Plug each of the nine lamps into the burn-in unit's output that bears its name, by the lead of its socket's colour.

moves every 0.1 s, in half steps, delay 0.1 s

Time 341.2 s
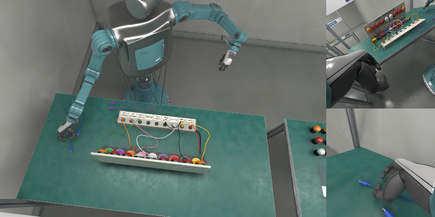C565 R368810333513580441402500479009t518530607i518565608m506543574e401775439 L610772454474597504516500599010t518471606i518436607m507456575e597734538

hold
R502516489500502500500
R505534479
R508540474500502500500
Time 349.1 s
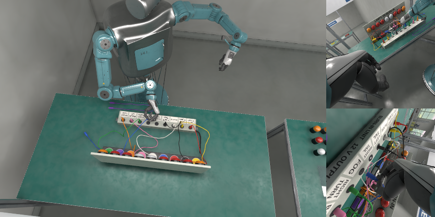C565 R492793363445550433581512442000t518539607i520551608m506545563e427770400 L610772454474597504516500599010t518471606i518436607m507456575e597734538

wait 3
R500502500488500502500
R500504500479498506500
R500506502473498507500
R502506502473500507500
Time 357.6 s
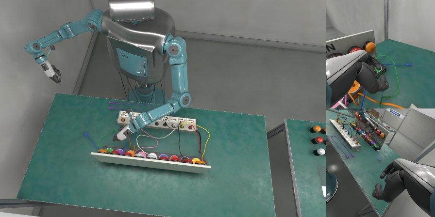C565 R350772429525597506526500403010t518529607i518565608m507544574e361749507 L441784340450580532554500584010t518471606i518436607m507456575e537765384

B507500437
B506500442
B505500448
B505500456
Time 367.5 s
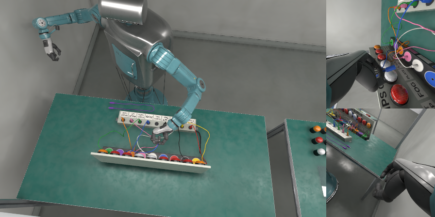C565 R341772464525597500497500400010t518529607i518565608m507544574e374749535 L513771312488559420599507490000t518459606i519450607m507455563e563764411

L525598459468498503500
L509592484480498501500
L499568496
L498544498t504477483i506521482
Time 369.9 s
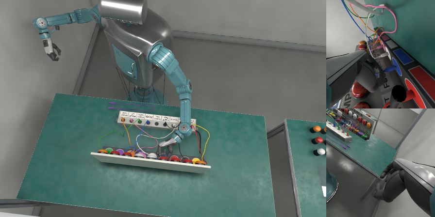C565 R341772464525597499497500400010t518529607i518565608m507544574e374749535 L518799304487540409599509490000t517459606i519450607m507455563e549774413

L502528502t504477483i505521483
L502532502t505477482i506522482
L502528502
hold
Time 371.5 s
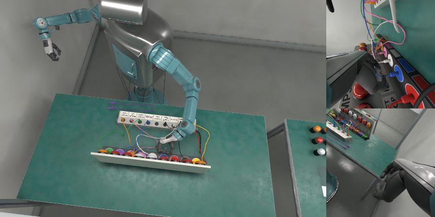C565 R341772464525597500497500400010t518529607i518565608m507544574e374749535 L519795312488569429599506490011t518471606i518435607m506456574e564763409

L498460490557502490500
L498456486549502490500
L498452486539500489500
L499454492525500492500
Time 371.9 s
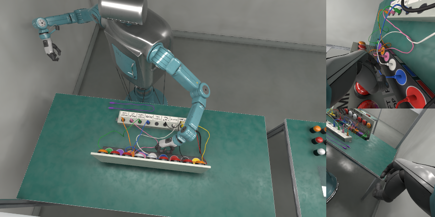C565 R341772464525597500497500400010t518529607i518565608m507544574e374749535 L519787310494590458599502490010t518471606i518435607m506456574e570750391

L499460496511500494500
L500476498504500497500
hold
hold
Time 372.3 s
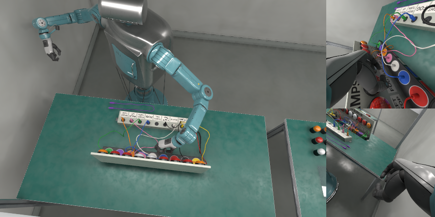C565 R341772464525597500497500400010t518529607i518565608m507544574e374749535 L519782310496593463600500490010t518471606i518435607m506456574e571746387

hold
R498500488 L480494514
R494502479500498498500 L460486527502498500500
R495502483 L443480536518488499500
L436476539536476500500
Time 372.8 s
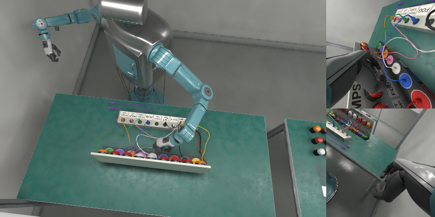C565 R341772461526596500498500400010t518529607i518565608m507544574e372749533 L513780314497593464600500492010t518471606i518435607m506456574e571746386

L436476539551470501500
L438478539560472504500
L441480536558480504500
L447482533550486506500
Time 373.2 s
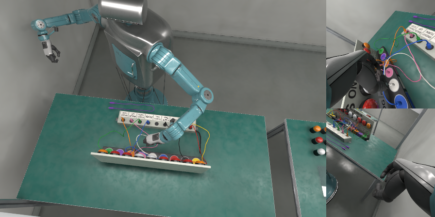C565 R341772461526597500498500400010t518529607i518565608m507544574e372749533 L500775323500600500599500511010t518471606i518435607m506456574e568739375

L456486528538492506500
L467488520527496505500
L482494511515500504500
hold
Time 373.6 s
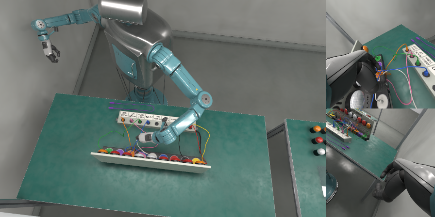C565 R341772461526597500498500400010t518529607i518565608m507544574e372749533 L491772329496597525599500516010t518471606i518435607m506456574e565736369

hold
hold
B500500502
B500499508
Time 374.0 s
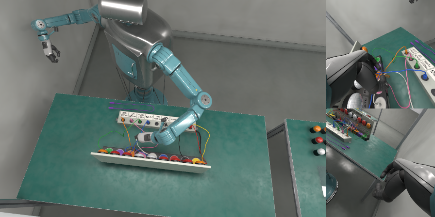C565 R341772460526597500498500400010t518529607i518565608m507544574e372749533 L491772330496597525599500516010t518471606i518435607m506456574e566736370

B500498515
B500497524
B500496532
B500495540
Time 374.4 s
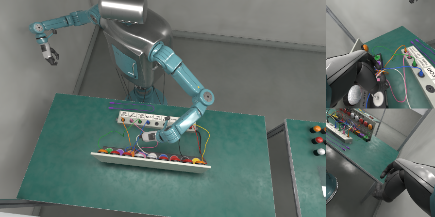C565 R341772452526596502505500400010t518529607i518565608m507544574e367749526 L500772332494597525597500522010t518471606i518435607m506456574e571736377

B500494546
B500493553
B500493559
B500492565
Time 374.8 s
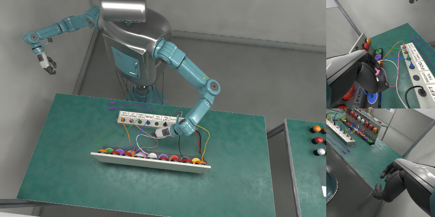C565 R342772432526596506521500402010t518529607i518565608m507544574e356749510 L518772339490597524593500537010t518471606i518435607m506456574e582736395

B500492570
B500491574
B500490577
B500490579
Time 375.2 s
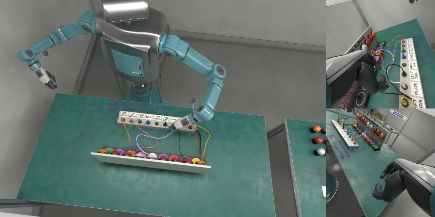C565 R350772406524596511542500409010t518529607i518565608m507544574e346749485 L542772354485597521582500557010t518471606i518435607m506456574e592737422

B500490580
B500490581
B500490582
B500490581
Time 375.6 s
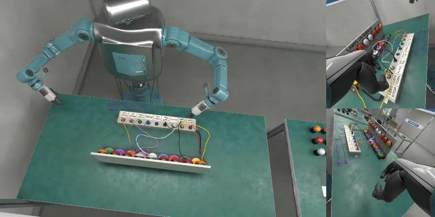C565 R365772379520596517563500423010t518529607i518565608m507544574e342749455 L564772376480597517565500576010t518471606i518435607m506456574e595737455

B500490579
B500491577
B500491574
B500491569
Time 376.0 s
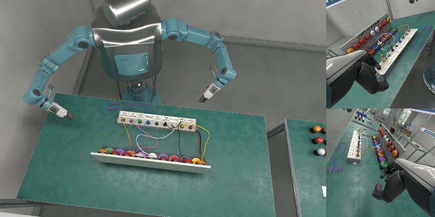C565 R385772358516596521580500440010t518529607i518565608m507544574e345748426 L580772402477597511546500589010t518471606i518435607m506456574e591737486

B500492564
L500498500 B500493559
B500493553
B500494546
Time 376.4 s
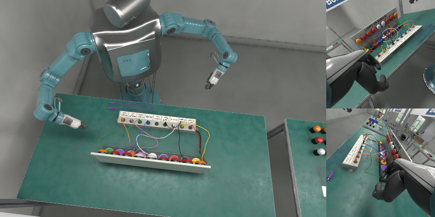C565 R404772345511596524589500455010t518529607i518565608m507544574e352748405 L587772424475597507529500596010t518471606i518435607m506456574e583736508

R500500498 B500495539
B500496532
B500497524
B500498516
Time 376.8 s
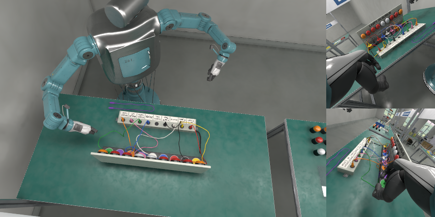C565 R415772339509596525594500465010t518529607i518565608m507544574e358748393 L589772436475597505519500598010t518471606i518435607m506456574e577736520

B500499507
hold
hold
hold
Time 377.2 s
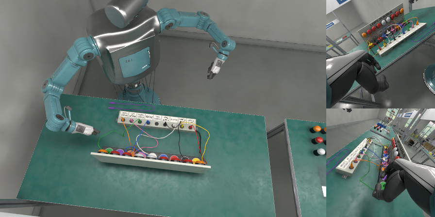C565 R417772338509597525594500466010t518529607i518565608m507544574e358749392 L590772438475597504518500598010t518471606i518435607m506456574e576736521

R506504509502488500500
R512508520504476499500
R520512533508460499500
R526516544512448498500
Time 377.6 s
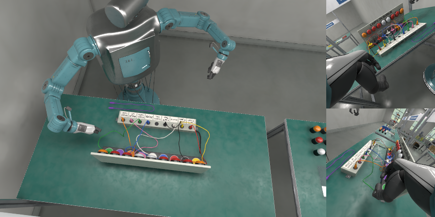C565 R419774342505596529598501481010t518529607i518565608m507544574e360748390 L590772438475597505518500598010t518471606i518435607m506456574e576736521

R529518550512438498500
R529518550512436500500e525488459
R529518550513434502500e522474452
R529518552513434504500e528472451
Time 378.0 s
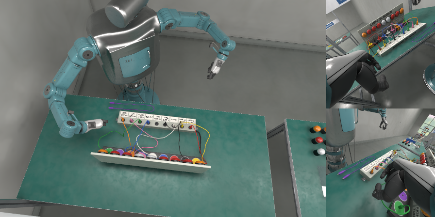C565 R424777353490593536596500527010t518529607i518565608m507544574e365746381 L590772438475597505518500598010t518471606i518435607m506456574e576736521

R529520554513436506500e537482453
R529520554511436506500e545490456
R530522558512436508500e552496459
R532520559510436509500e558496460
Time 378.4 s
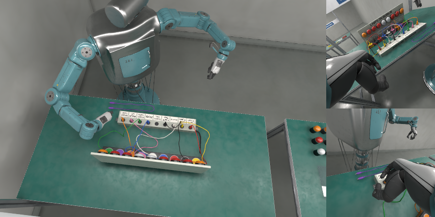C565 R429781364468589534573500568010t518529607i518565608m507544574e374743372 L590772438475597505518500598010t518471606i518435607m506456574e576736521

R535522565510436510500e565498463
R536522571508436511500e571500466
R540520580506438511500e578502468
R543522588504440511500e588502471
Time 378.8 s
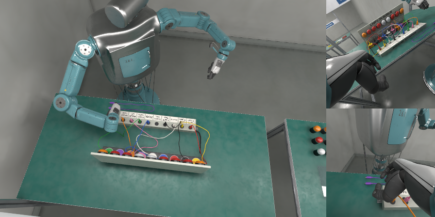C565 R436786378449584519535500594010t518529607i518565608m507544574e388743365 L590772438475597505518500598010t518471606i518435607m506456574e576736521

R545540588504448510500e596504478
R539562576501456508500e593506488
R520584547501470506500e572508496
R501594518501484504500e541516505
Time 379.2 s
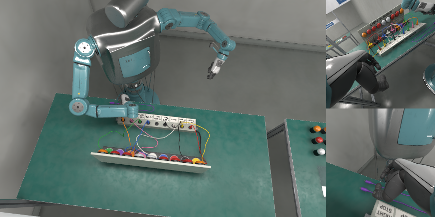C565 R444797393440580502503500600010t518529607i518565608m507544574e407744361 L590772438475597505518500598010t518471606i518435607m506456574e576736521

R492578501500494500500e516520509
R492550499
R494526501
R496514501
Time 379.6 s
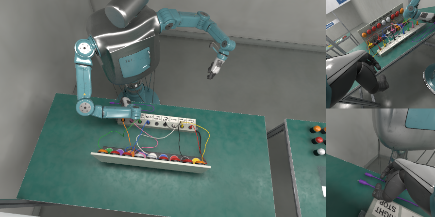C565 R442809393440580500500500600010t518529607i518565608m507544574e409747363 L590772438475597504518500598010t518471606i518435607m506456574e576736521

R498506500
hold
hold
R500500500
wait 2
R480518501500506500500
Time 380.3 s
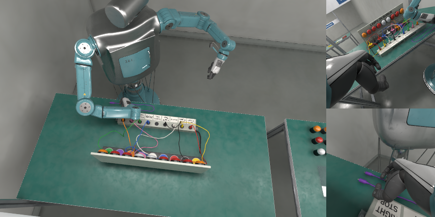C565 R442810393440580500500500600010t518529607i518565608m507544574e409748363 L590772438475597505518500598010t518471606i518435607m506456574e576736521

R462534500500510500500
R460540501500508500500
R470536501
R480526501t499500500
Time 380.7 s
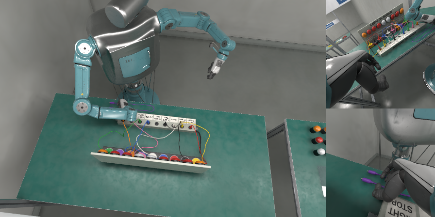C565 R435816393440580503505500600010t518529607i518565608m507544574e403750365 L589772438475597504518500598010t518471606i518435607m506456574e576736521

R486522500
R490522502
R498518500
R502510500t498500499
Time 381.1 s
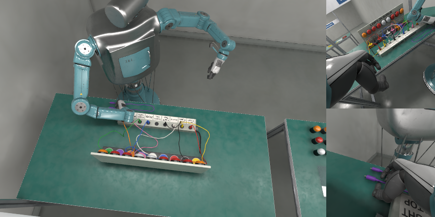C565 R433820394440580503506500600009t519529606i518564607m507544574e402750366 L589772438475597504518500598010t518471606i518435607m506456574e576736521

hold
Ri499500501
Rt497501500
hold
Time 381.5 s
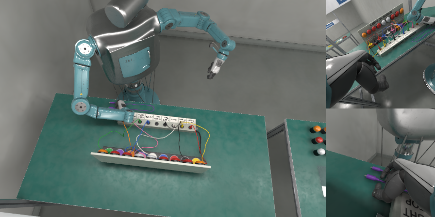C565 R432821394441580503506500600009t519529606i518564607m507544574e401750366 L589772438475597504518500598010t518471606i518435607m506456574e576736521

Rt497501501
Ri499500502
R502508500t499505500i500496501
hold
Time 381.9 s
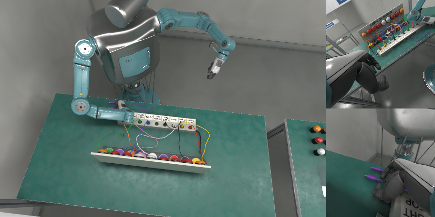C565 R432820394441580503506500600009t518530606i518564607m507544574e401750366 L589772438475597504518500598010t518471606i518435607m506456574e576736521

Ri500496500
Ri500496500
Ri500496501
Rt499502501i500496501
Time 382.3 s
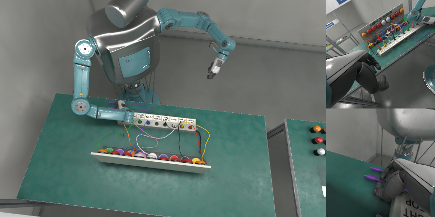C565 R433821394441580504506500600003t519534606i518560607m507544574e401751366 L590772438475597504518500598010t518471606i518435607m506456574e576736521

Ri500496501
Rt498503500i500496501
Rt498503500i500496501
Ri500496501
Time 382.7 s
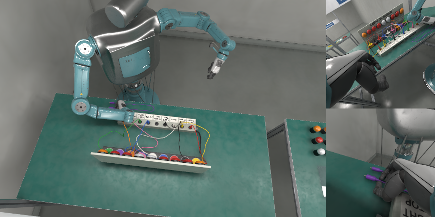C565 R433820394441580504506500600000t519536606i519556607m507544574e401751366 L590772438475597504518500598010t518471606i518435607m506456574e576736521

Rt498503500i500496501
Ri500496500
Rt498504500i500496500
Ri500498500
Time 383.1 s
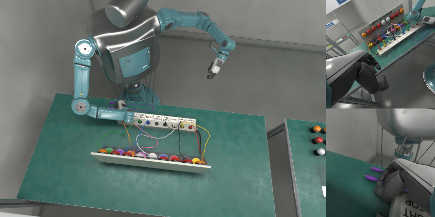C565 R433820394441580504506500600000t519537607i519553607m507544574e402751366 L590772438475597504518500598010t518471606i518435607m506456574e576736521

Rt499506496i501494497m500500499
Rt500516490i503486491m500500497
Rt502523482i505479483
Rt502523483i505479484m500500497
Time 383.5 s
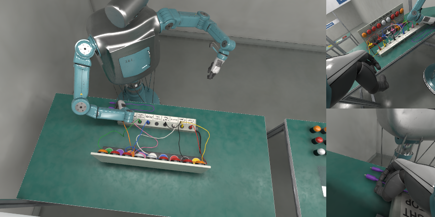C565 R433821394441580503506500600000t519539606i519552606m507544572e401751366 L589772438475597504518500598010t518471606i518435607m506456574e576736521

Rm500500497
Rm500500497
Rt502523484m500500497
Rm500500497
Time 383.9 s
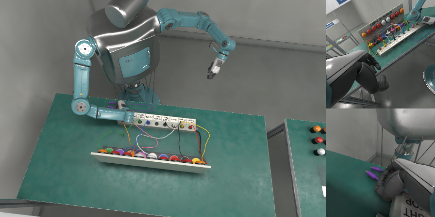C565 R433821394441580503506500600000t520540605i519551606m507544568e401751366 L590772438475597504518500598010t518471606i518435607m506456574e576736521

Rt502523483m500500497
Rm500500497
R502488500500498500500m500500497
R502464500501500496500
R502426500500500486500m500501498
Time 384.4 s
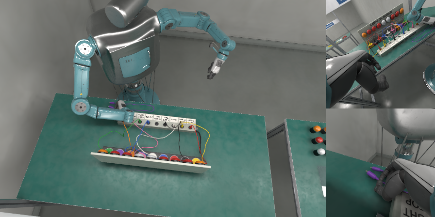C565 R433819394441581503505500600000t519540606i519551607m507544564e400749365 L590772438475597504518500598010t518471606i518435607m506456574e576736521

R498396500498502474500t501520486i504482487m500501498
R498380498498506466500t501516489i503485490m500501498e420430485
R497374496497512460500t500514491i503487492m500501498e413420492
R504378485495516458500t501517489i504484490m500501500
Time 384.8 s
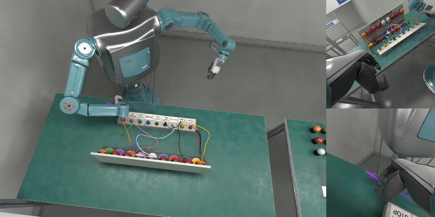C565 R433798393459591503509501600000t520540606i519551607m507545562e384736362 L590772438475597504518500598010t518471606i518435607m506456574e576736521

R509388468495520456500t501520486i504483487
R516418440493524457500t502522484i505481485m500500501
R524454415488530455500t503525481i506479482
R530482402487534458500
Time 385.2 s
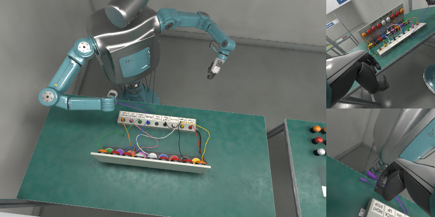C565 R437778384490599501524501597000t519540606i519551607m507546562e369723366 L590772438475597504518500598010t518471606i518435607m506456574e576736521

R532494399483536460500
R530498402479540463500
R529500406476542464500
R529500410472544466500
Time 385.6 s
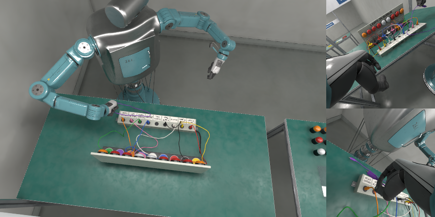C565 R444777363516598488550503587000t519540606i519551607m507545562e361720371 L590772438475597504518500598010t518471606i518435607m506456574e576736521

R530500412469546471500
R528500412467548475500
R526500414466548477500
R520502417466548479500
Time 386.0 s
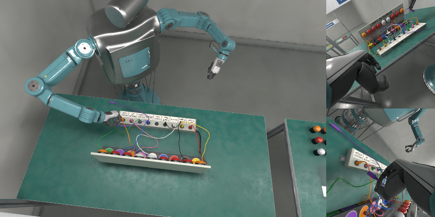C565 R450776344526588459576507564000t519540606i519551607m507545562e358719374 L590772438475597504518500598010t518471606i518435607m506456574e576736521

R517502422467548483500
R515500424467546487500
R518498426466544492500
R515506424466544494500
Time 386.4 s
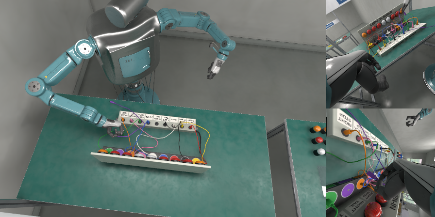C565 R453776326516572433594510534000t519540606i519551607m507545562e360723373 L590772438475597504518500598010t518471606i518435607m506456574e576736521

R514522427465546496500
R512544439465546498500
R508566466473536498500
R504576489484522499500
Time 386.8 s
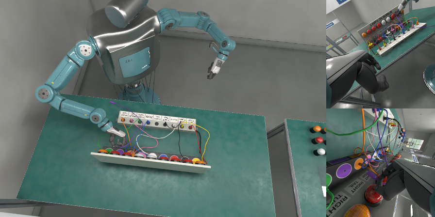C565 R455784311492553416599513499000t519540607i519551607m507545562e368739373 L590772438475597505518500598010t518471606i518435607m506456574e576736521

R502566502492510499500
R501546504t503523483i505480484
R500526502t502519486i504483487m500500499
R502514500t501516490i503486490m500501498
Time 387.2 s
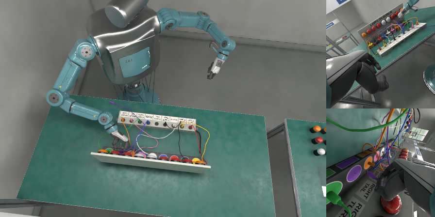C565 R455793311488550414599512494000t519540607i519551607m507545562e371746376 L590772438475597505518500598010t518471606i518435607m506456574e576736521

Rt500513493i502489493m500500499
Rt500513492
Rm500499501
hold
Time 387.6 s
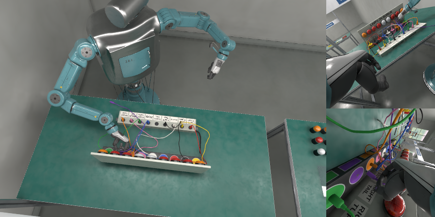C565 R455794311488550414599512494000t519539607i520551608m507545561e372747376 L590772438475597504518500598010t518471606i518435607m506456574e576736521

Rm500500501
hold
hold
R500504500494500503500
R500506500487500504500
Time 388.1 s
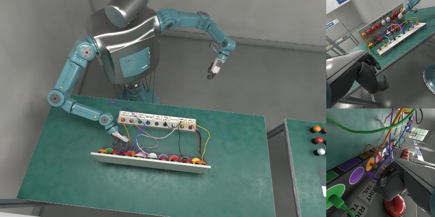C565 R455795311488549413599513494000t519539607i520551608m507545562e372747376 L590772438475597504518500598010t518471606i518435607m506456574e576736521

R500508502485502505500
R500506502485500505500
R500508500483500507500
R502508500485500507500
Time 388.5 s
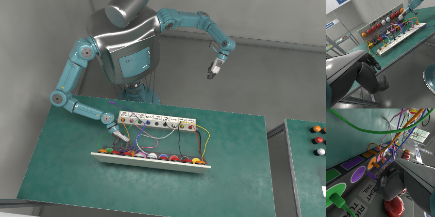C565 R455796311486538408598516492000t519539607i520551608m507545562e373751379 L590772438475597504518500598010t518471606i518435607m506456574e576736521

R502508502490500504500
R500510502
R500512500
R500512500
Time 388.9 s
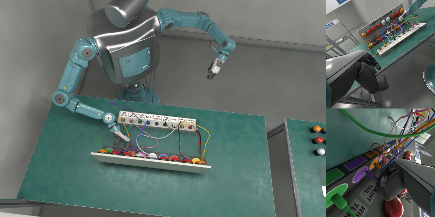C565 R455797311486533407598517491000t519539607i520551608m507545562e374753380 L590772438475597504518500598010t518471606i518435607m506456574e576736521

R500514500t500515491i502487491
R498518502t501517489i503485489
R498524502t502519486i504483486
R496528503t502522484i504481484
